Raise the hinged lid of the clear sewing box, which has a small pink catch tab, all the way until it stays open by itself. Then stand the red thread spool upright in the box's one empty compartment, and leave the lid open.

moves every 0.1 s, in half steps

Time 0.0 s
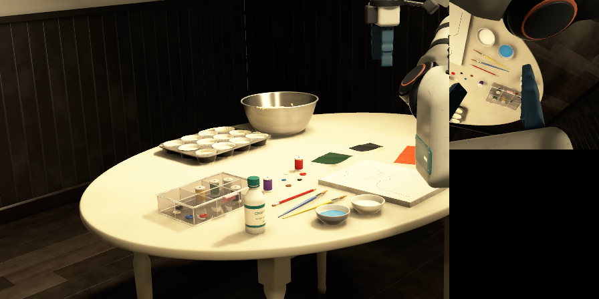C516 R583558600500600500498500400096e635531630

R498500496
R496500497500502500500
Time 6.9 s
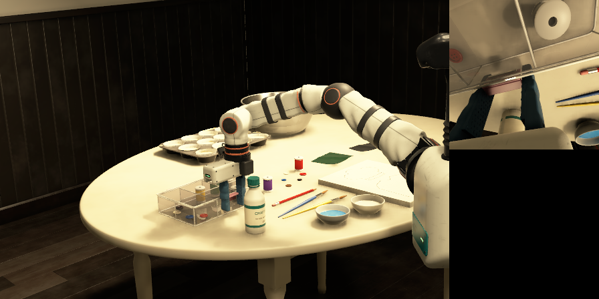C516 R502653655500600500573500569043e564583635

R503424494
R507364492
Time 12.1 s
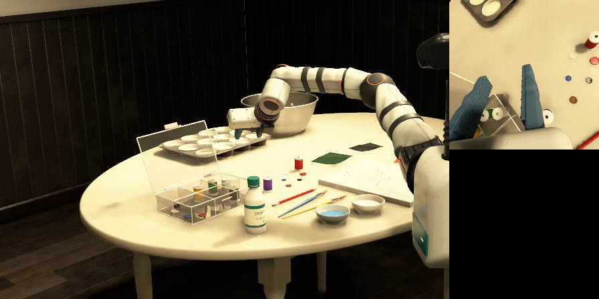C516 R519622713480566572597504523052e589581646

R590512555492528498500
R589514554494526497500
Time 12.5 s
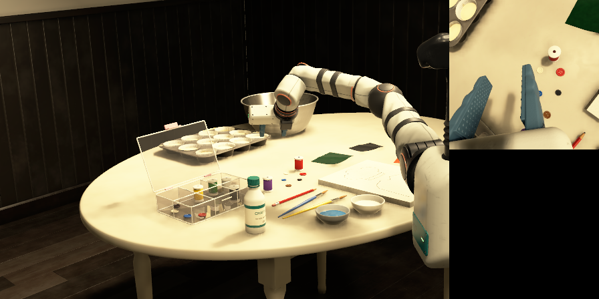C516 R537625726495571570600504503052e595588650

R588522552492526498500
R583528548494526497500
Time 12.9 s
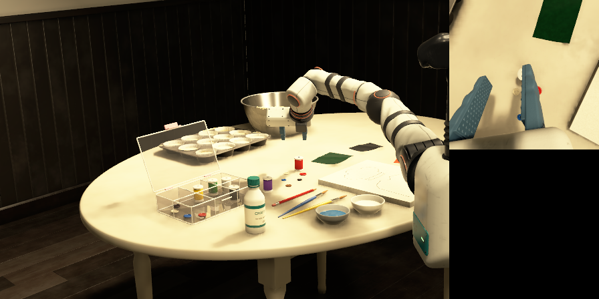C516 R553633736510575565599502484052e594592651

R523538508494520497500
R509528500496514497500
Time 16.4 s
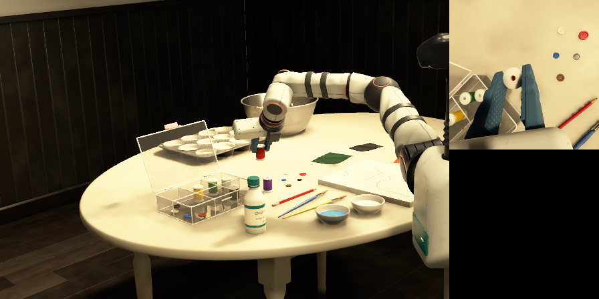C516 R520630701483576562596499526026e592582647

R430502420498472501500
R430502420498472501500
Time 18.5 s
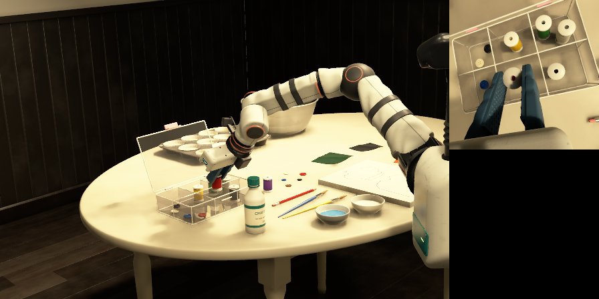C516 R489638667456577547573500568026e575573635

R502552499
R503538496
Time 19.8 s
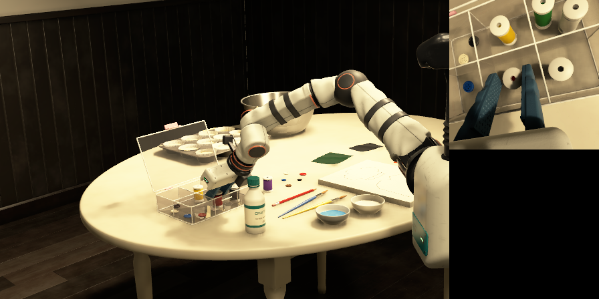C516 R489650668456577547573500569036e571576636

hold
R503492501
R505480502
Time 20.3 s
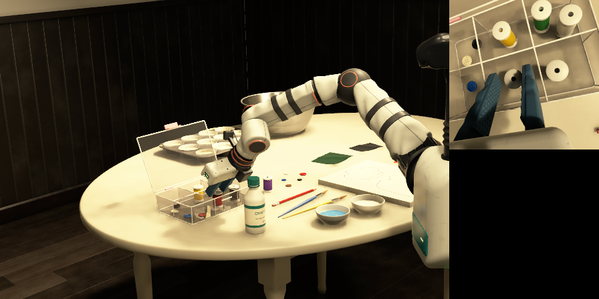C516 R490645668456577547573500569036e574575636

R502430499500500500540
R502434499500500500540
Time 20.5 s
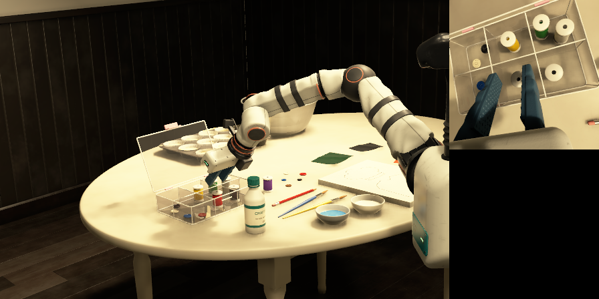C516 R490639668456577547573500569036e576573636

R501438497500500500540
R499442498500500500524
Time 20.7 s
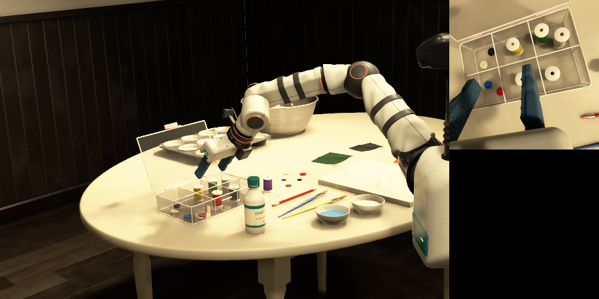C516 R490632668456577546573500569069e578571636

R502464499
R502488499
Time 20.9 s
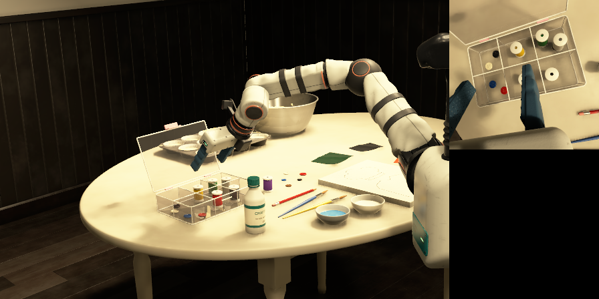C516 R490626668456577546572500569080e579570635

hold
hold
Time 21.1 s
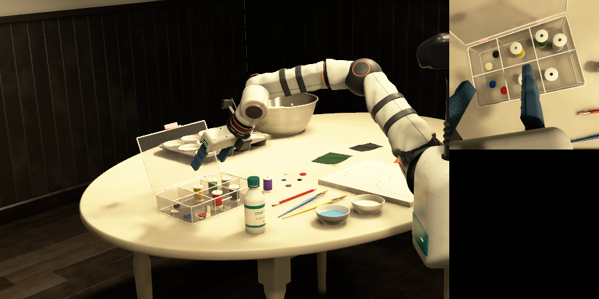C516 R490626668456577546572500569080e579570635

hold
hold
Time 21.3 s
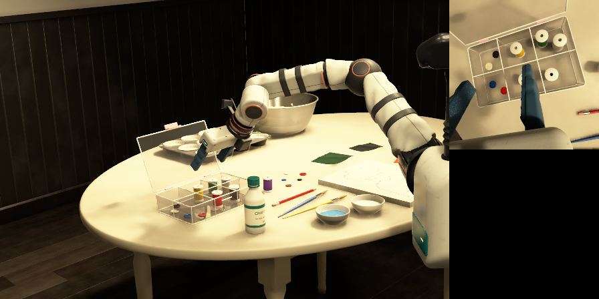C516 R490626668456577546573500569080e579570635

hold
hold
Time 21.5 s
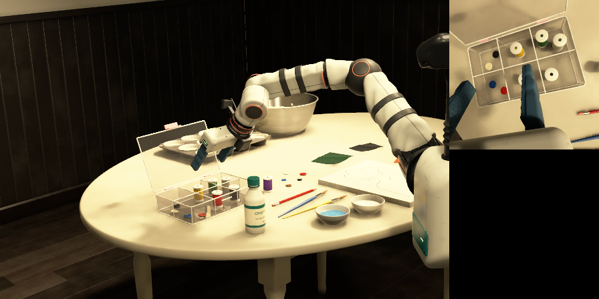C516 R490626668456577546573500569080e579570635

hold
hold
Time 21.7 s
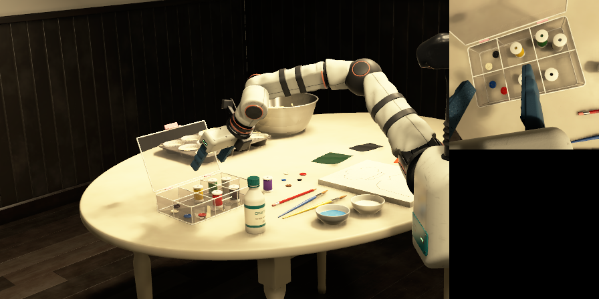C516 R490626668456577546573500569080e579570635

hold
hold
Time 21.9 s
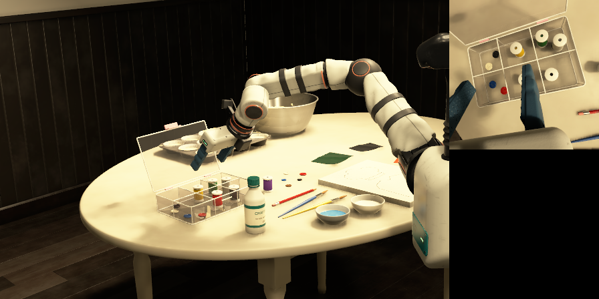C516 R490626668456577546573500569080e579570635

done
